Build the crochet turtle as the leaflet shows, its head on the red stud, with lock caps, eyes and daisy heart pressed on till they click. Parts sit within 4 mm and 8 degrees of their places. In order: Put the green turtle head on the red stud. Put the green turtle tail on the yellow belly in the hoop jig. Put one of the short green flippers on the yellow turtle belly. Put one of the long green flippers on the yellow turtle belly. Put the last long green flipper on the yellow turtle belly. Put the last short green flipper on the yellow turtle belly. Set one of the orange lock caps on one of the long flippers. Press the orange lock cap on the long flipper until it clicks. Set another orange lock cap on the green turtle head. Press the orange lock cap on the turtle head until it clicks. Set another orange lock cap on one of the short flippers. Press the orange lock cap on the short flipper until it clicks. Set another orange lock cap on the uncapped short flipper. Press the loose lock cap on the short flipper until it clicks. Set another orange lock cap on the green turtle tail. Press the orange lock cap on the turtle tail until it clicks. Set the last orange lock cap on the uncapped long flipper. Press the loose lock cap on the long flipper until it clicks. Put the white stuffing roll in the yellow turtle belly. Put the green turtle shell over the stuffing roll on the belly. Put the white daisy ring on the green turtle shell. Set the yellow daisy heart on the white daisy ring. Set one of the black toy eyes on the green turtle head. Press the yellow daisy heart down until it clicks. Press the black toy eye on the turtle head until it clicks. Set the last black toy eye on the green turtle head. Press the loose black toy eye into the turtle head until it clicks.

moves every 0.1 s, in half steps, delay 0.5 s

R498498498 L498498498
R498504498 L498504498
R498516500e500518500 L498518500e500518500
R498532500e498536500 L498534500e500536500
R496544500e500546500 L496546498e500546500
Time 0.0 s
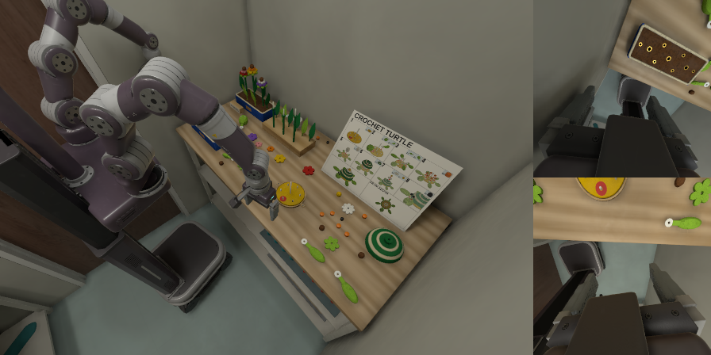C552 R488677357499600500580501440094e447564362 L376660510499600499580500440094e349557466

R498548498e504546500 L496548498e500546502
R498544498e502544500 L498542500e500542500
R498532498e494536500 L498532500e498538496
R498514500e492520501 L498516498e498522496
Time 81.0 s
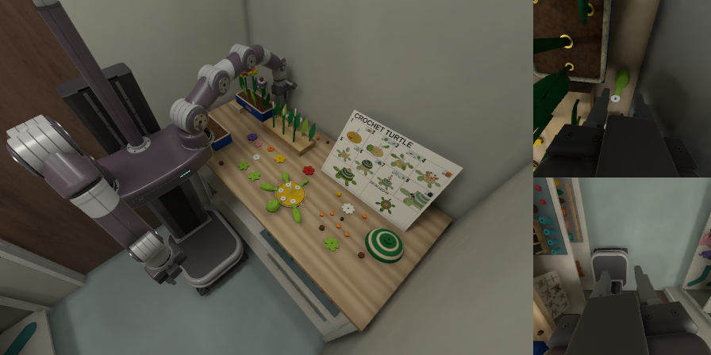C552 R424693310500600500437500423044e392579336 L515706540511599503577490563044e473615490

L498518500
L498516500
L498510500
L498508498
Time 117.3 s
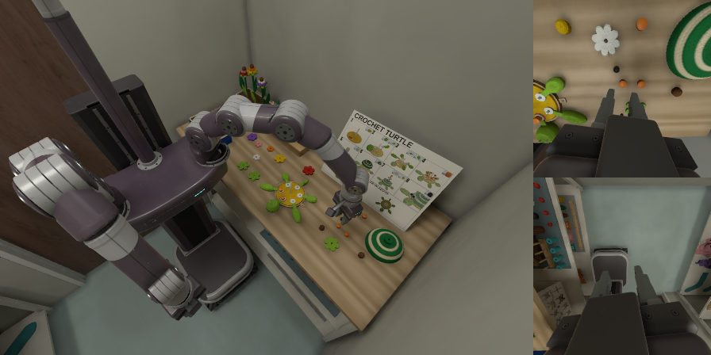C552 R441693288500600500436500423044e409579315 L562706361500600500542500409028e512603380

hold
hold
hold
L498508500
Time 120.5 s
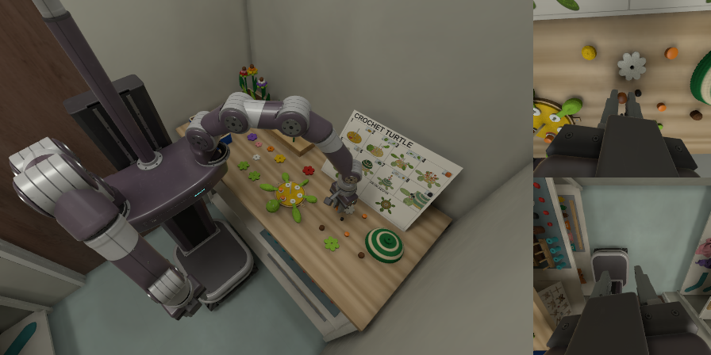C552 R441693288500600500436500423044e409579315 L562713379500600499546499411017e515605389

L405492536502488502500
L404494530502490500500
L408494528500490500500
L416494527500492502500
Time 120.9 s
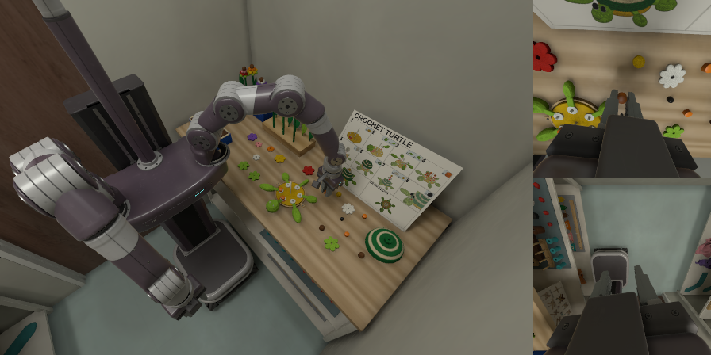C552 R441693288500600500436500423044e409579315 L551710396501600500554499416017e511596399

L430496526500494502500
L446496525500496502500
L462496523500496502500
L473496518
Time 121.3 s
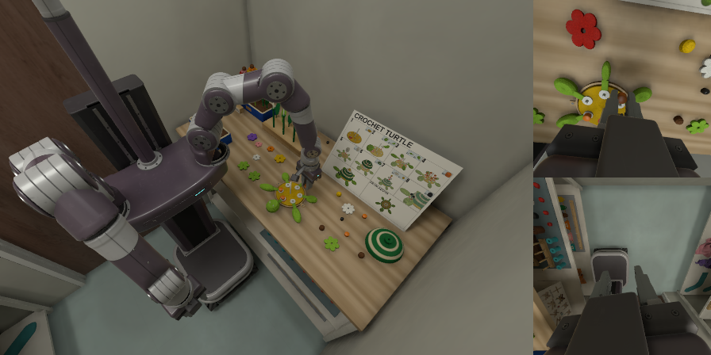C552 R441693288500600500436500423044e409579315 L531709403501600500560499420017e504587404

L483498511
L491498507
hold
hold
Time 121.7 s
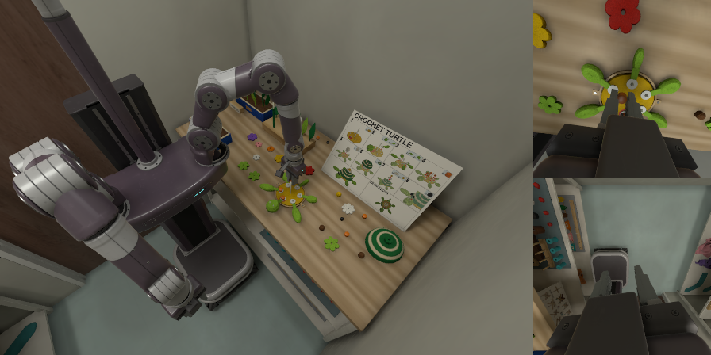C552 R441693288500600500436500423044e409579315 L518708408500600500564500423017e498583408

hold
hold
hold
hold
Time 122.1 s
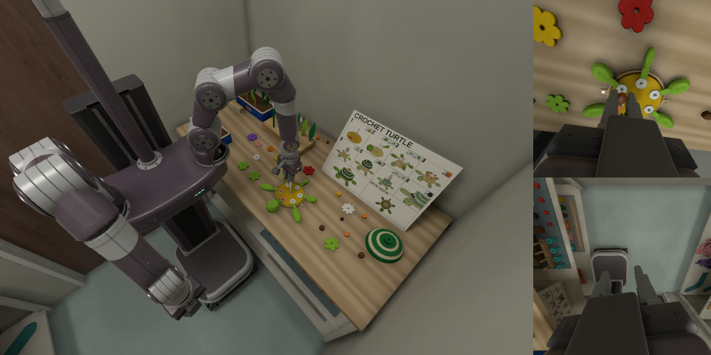C552 R441693288500600500436500423044e409579315 L515708411500600500564500423017e497582410

hold
L496510500
L494520499
L496518498
L496512498500500498500
L496506498
L496502500
L498502500
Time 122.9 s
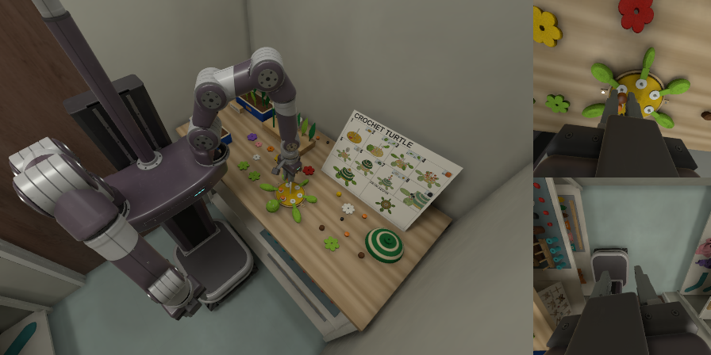C552 R441693288500600500436500423044e409579315 L515709411500600500564500423017e498583410

L498504500
L498504500
L498504500
L498504500
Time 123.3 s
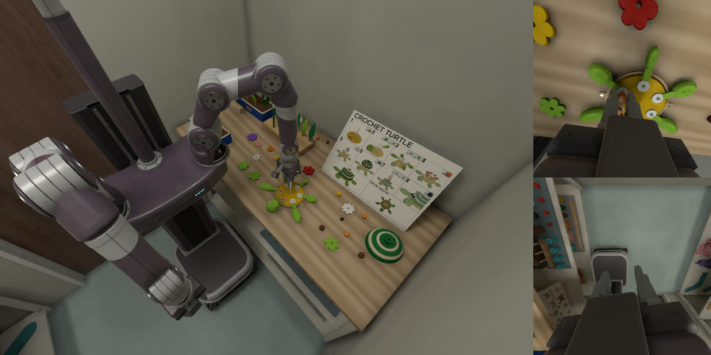C552 R441693288500600500436500423044e409579315 L514712410500600500564500423017e499586410

L498504500
L496504500
L496504500
hold
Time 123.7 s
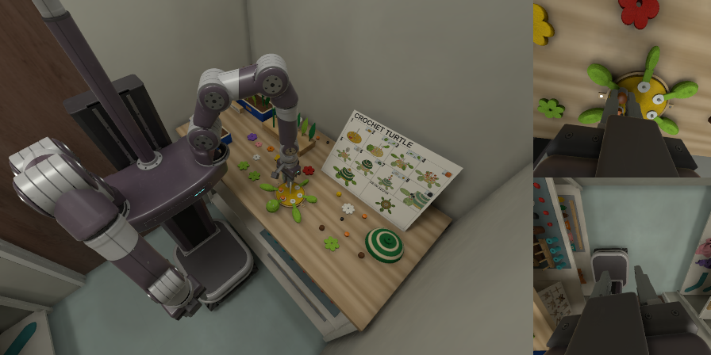C552 R441693288500600500436500423044e409579315 L515713410500600500564500423017e500587410

hold
hold
hold
hold
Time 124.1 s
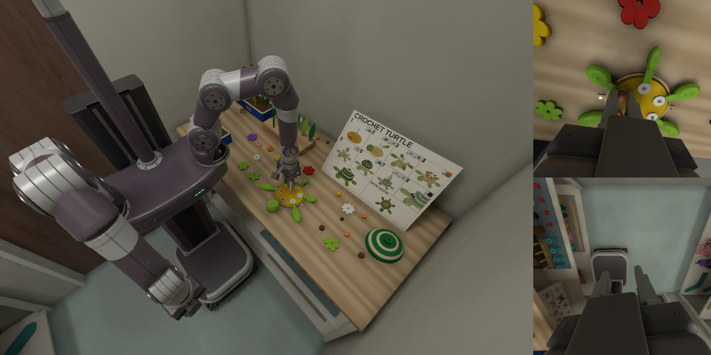C552 R441693288500600500436500423044e409579315 L515714410500600500564500423017e501588410

L498498500500500500510
L498498500500500500508
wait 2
L498492500
L496482500
L496482500
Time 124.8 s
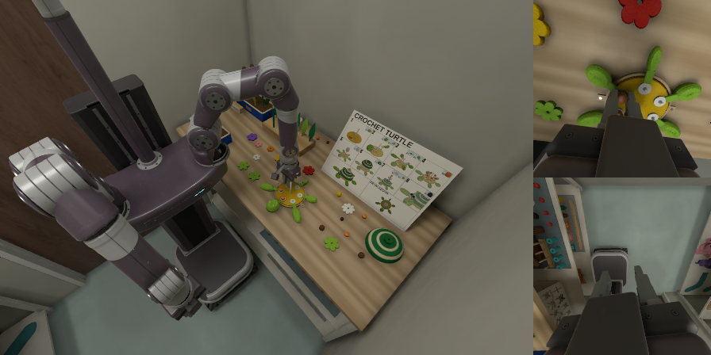C552 R441693288500600500436500423044e409579315 L514715410500600500564500423018e501588410

hold
L498496502
L498496502500500500475
hold
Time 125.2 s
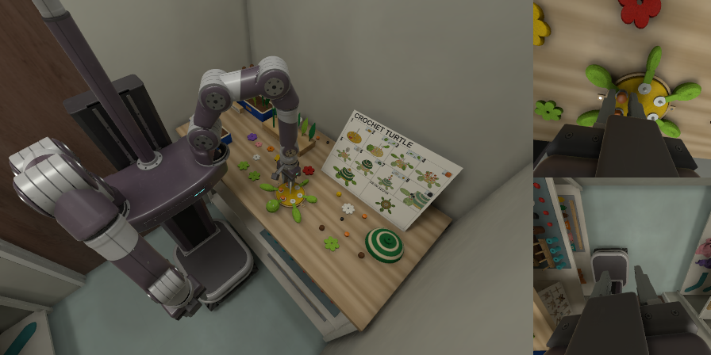C552 R441693288500600500436500423044e409579315 L515714410500600500564500423025e501588410

L498498500
hold
L498500500
L498504500
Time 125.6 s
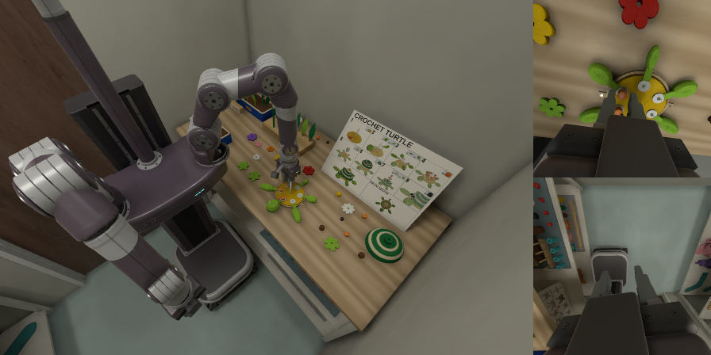C552 R441693288500600500436500423044e409579315 L514712410500600500564500423025e500586410

L498510500
L498514500
L498516500
L498522500
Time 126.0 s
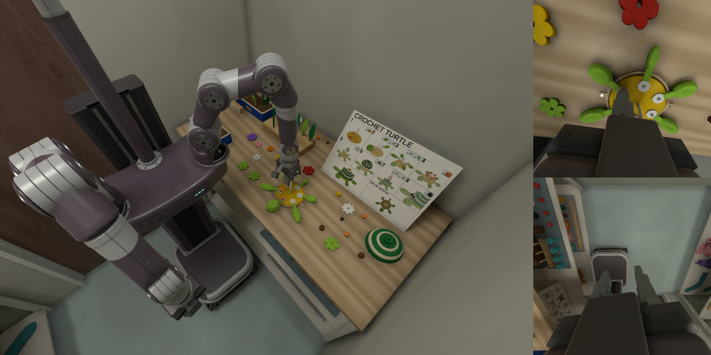C552 R441693288500600500436500423044e409579315 L514712410500600500564500423000e500586410

Re500498500 L498526500e504524500
hold
hold
hold
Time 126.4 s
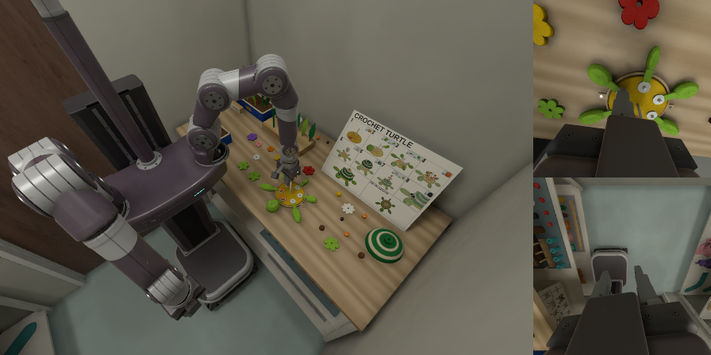C552 R441693288500600500436500423044e409579315 L514713410500600500564500423000e500587410

hold
L498510500
L500494500
L512482499
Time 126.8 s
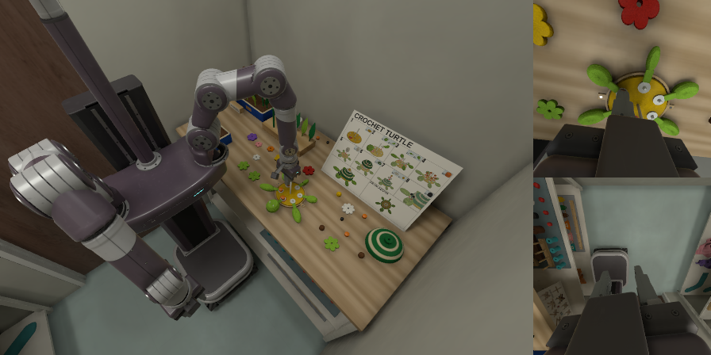C552 R440693288500600500436500423044e409579315 L514714410501600500564499423000e500588410

L530474500
L554476498500506498500
L574482492500514498500
L587488483500520498500
L594492474500524496528
L589494459500528494500
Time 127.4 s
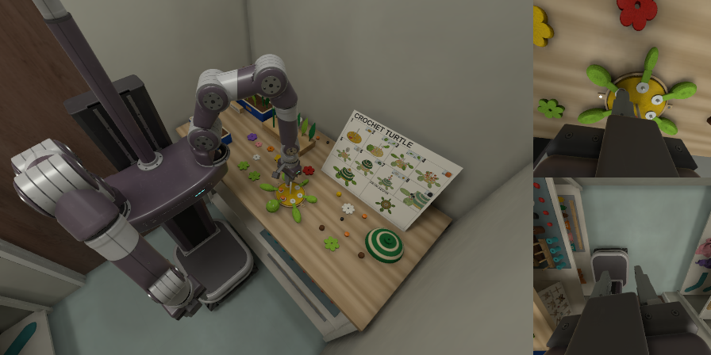C552 R441693288500600500436500423044e409579315 L517711410500600500564500423000e499586409

L582494443501530494500
L566494428501532494500
L555496415500532494500
L543498408500532494500
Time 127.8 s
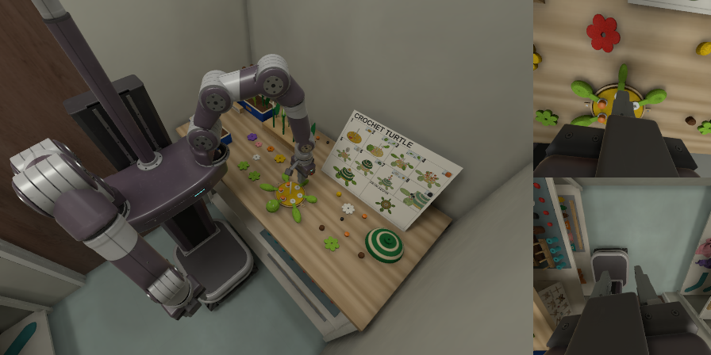C552 R441693288500600500436500423044e409579315 L531709408501600500557499418000e502587408

L532500403501532494500
L526500402501532494500
L522500402500532494500
L522500406500528494500
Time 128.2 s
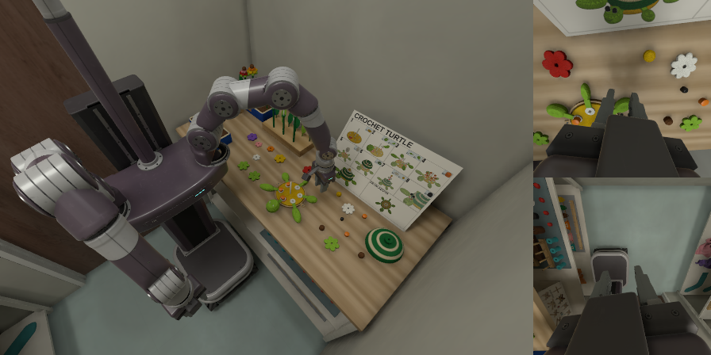C552 R441693288500600500436500423044e409579315 L551708395504600500535499406028e508594398

L523500414500522496500
L520502430500518498500
L519500444500514496500
L517500460500510496500
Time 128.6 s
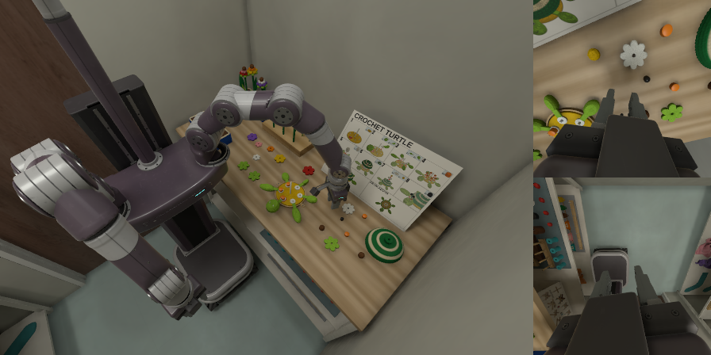C552 R441693288500600500436500423044e409579315 L558708377507600500515499401028e510598389

L514500475500506498500
L509498485
L503498494
hold
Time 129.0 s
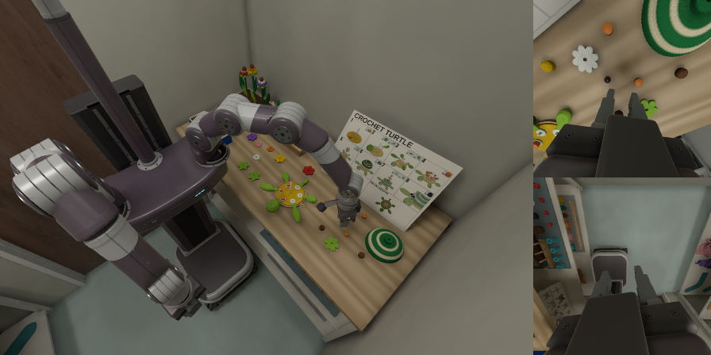C552 R441693288500600500436500423044e409579315 L564709358509600500496500400028e511606378

L498496500
hold
hold
L498498500
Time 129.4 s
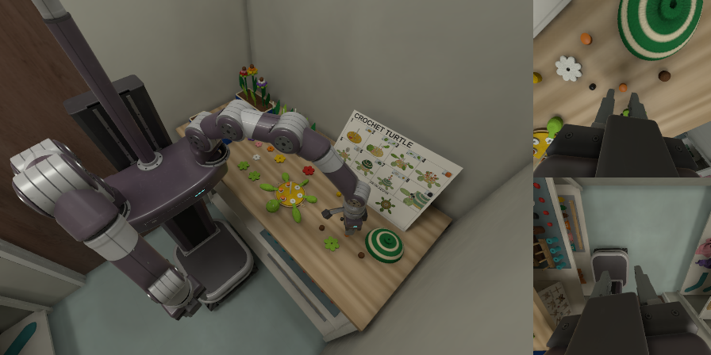C552 R441693288500600500436500423044e409579315 L567710353510599500492500400028e511609376

hold
hold
L498510500
L500522500
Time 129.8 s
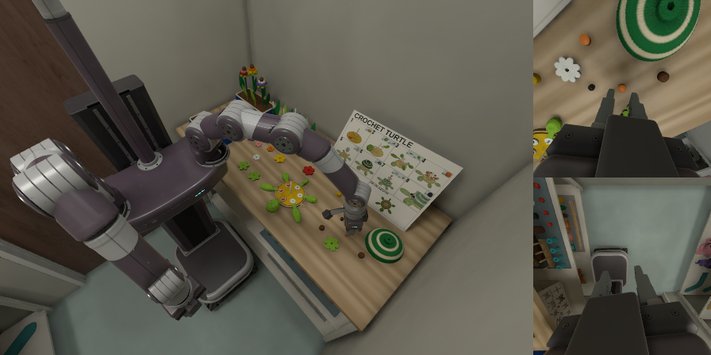C552 R441693288500600500436500423044e409579315 L568709352511599499492500400028e511609376

L500530500500502500500
L502532500
L500528502
L500522502
L498512500
L498506500
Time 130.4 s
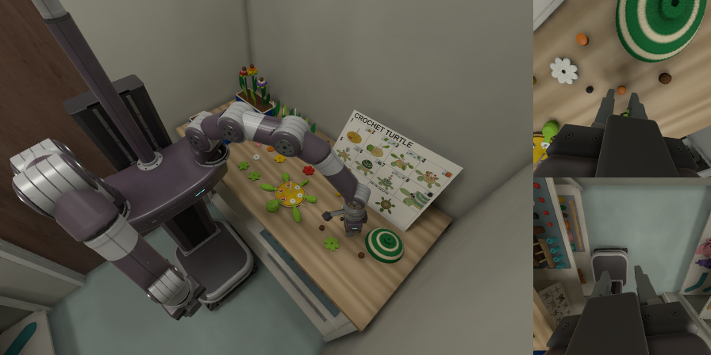C552 R441693288500600500436500423044e409579315 L568714352510599499492500400028e512612375

L498502500
L498500500
hold
L498498500500500500472
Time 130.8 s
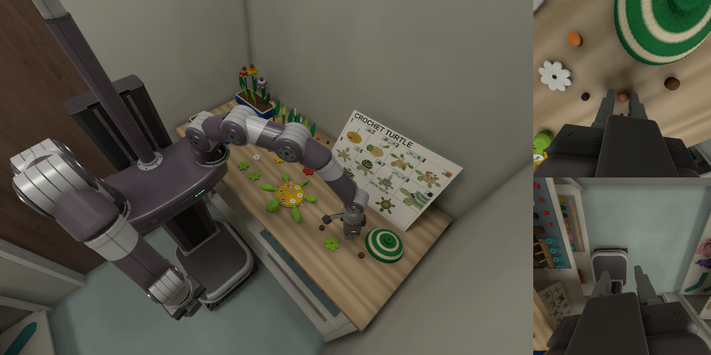C552 R441693288500600500436500423044e409579315 L568719352510599499491500400028e513616375

hold
hold
hold
hold
hold
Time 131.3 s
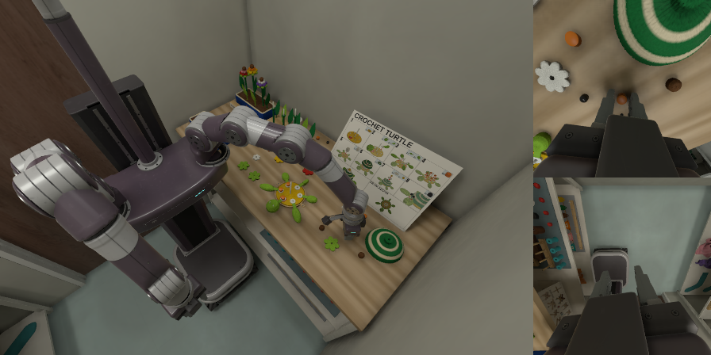C552 R441693288500600500436500423044e409579315 L569720352510599499491500400028e514618375

L496484500
L492472505500498500500
L478468522500492500500
L461468541500480500500
L445472559500462502500
L432478572498444504500
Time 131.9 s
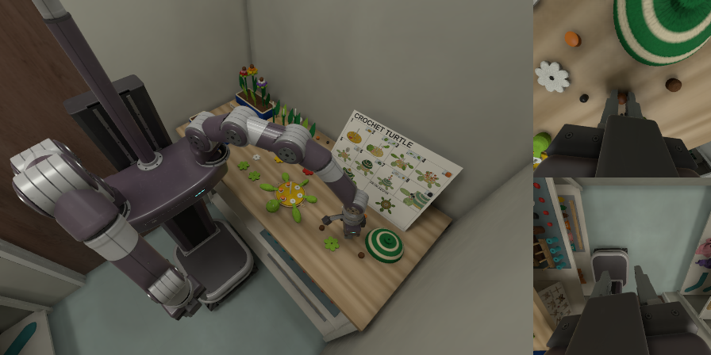C552 R441693288500600500436500423044e409579315 L568720352510599499491500400017e514618375

L426482578498432504500
L426486580500424504500
L426488580502420504500
L426490578502420502500
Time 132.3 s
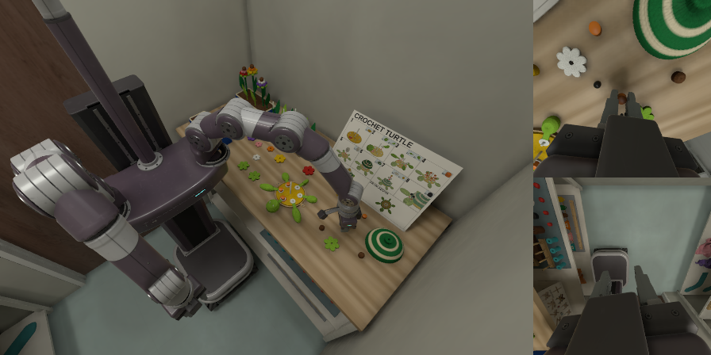C552 R441693288500600500436500423044e409579315 L563713358511599500502500400017e511609377

L430490574502428500500
L436492570502438500500
L443494559502450500500
L454496548502462500500
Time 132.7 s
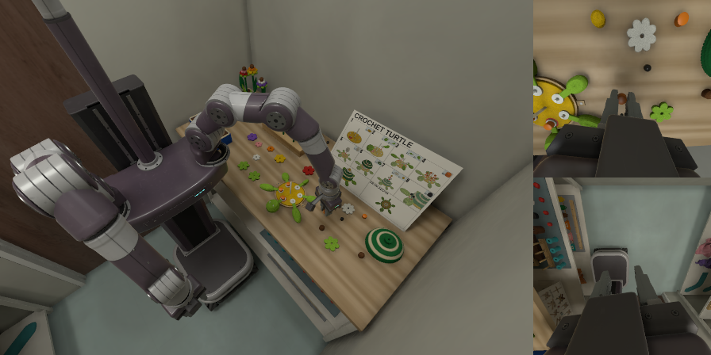C552 R441693288500600500436500423044e409579315 L546710376507600504557499418017e504594386

L467496535502474500500
L476496524502484500500
L485498515502492502500
L493498509500496500500
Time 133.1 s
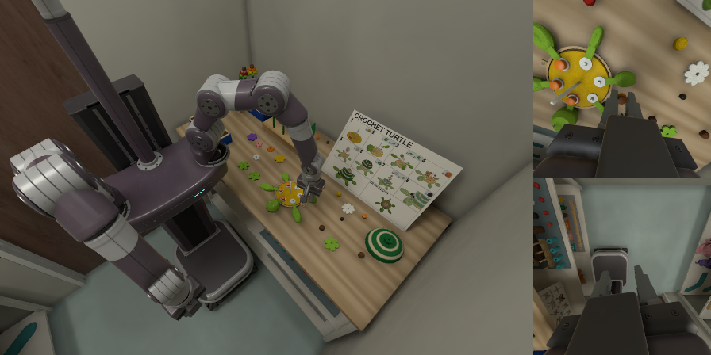C552 R441693288500600500436500423044e409579315 L532708390505600508588499452017e499588393

L496498504500498500500
hold
hold
hold
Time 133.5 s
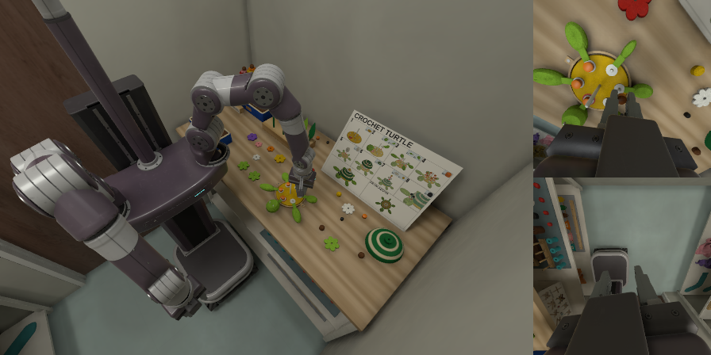C552 R441693288500600500436500423044e409579315 L527708396504599510594500465017e497586396

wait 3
L498508500
L498518500
L498522500
L498518500
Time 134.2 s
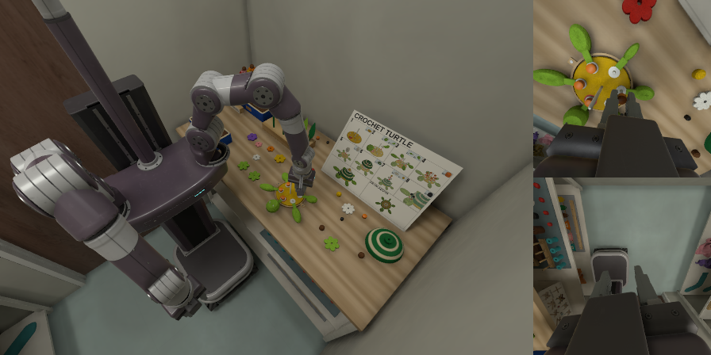C552 R441693288500600500436500423044e409579315 L527708397504599510594500466017e497586396

L498512500
L496506500
L496504500
L498504500
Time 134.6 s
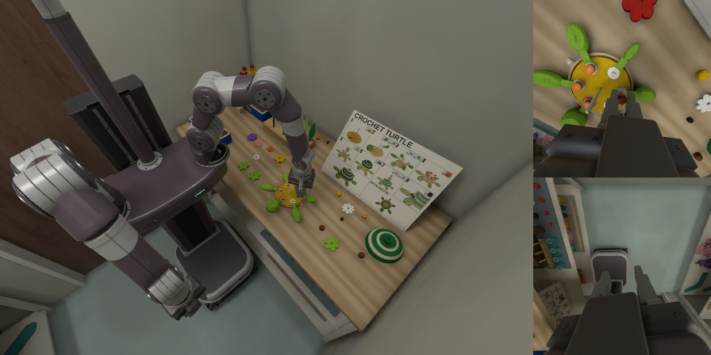C552 R441693288500600500436500423044e409579315 L527711397503599510594500466017e498588396

L500504500
L498504500
hold
hold
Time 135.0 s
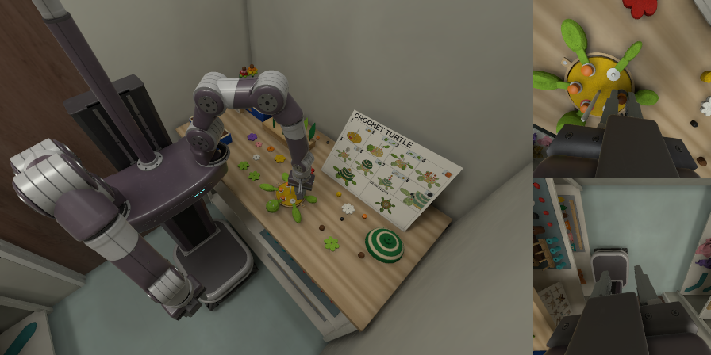C552 R441693288500600500436500423044e409579315 L527713397503599510594500466017e499591396

hold
hold
hold
L498498500500500500510
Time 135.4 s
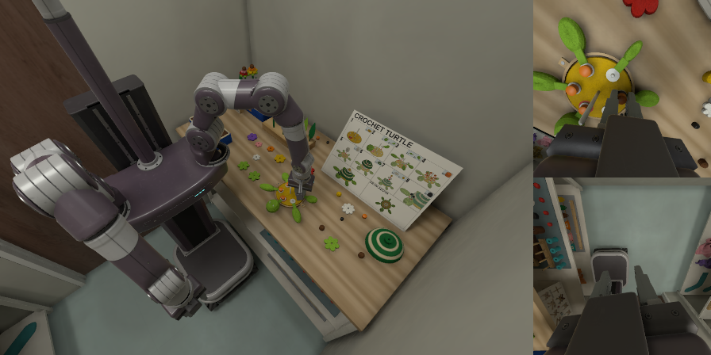C552 R441693288500600500436500423044e409579315 L527715396503599510594500466017e500592396

L498498500500500500508
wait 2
L498494500498500500500
L498488500496500500500
L496486498492500503500
L496490498488500505500
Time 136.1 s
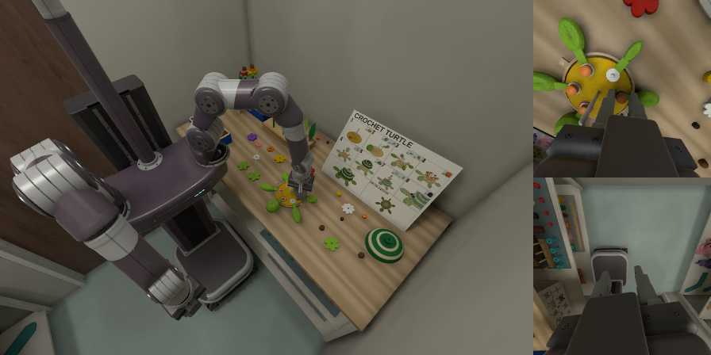C552 R441693288500600500436500423044e409579315 L527715396503599510594500466025e500592396

L498494498488500505500
L500496500492500503500
L498496500494500500500
hold
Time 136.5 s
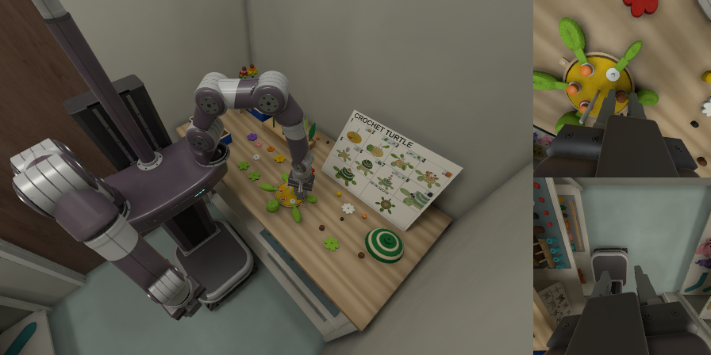C552 R441693288500600500436500423044e409579315 L527714396503600508594500466025e500591396

L498498500
hold
L498498500500500500475
hold
